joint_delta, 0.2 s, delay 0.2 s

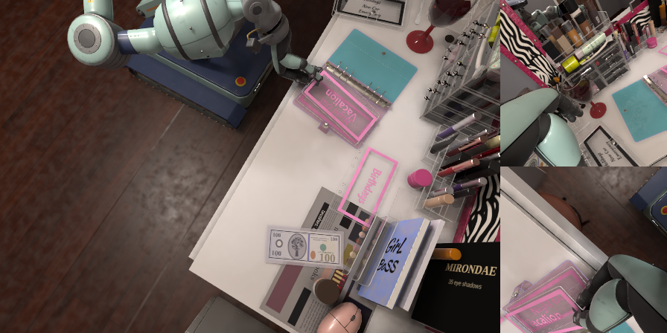R joints 36 57 -39 117 -136 71 40, 595 -301 45, 96 12 -25, -25 0 -97, 0, tips 15 39 124, 22 49 125, 4 51 124, -13 49 122. L joints 92 13 -74 96 56 -99 75, 566 -33 202, 0 0 -100, -100 0 0, 96, tips 15 12 123, 21 -106 124, 4 -106 125, -13 -107 122. Torso joints 252. Camera 647 -707 665, -12 23 -96, 87 50 1

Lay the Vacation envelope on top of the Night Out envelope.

R531489496478558549481500t500501500i500499500m500500499
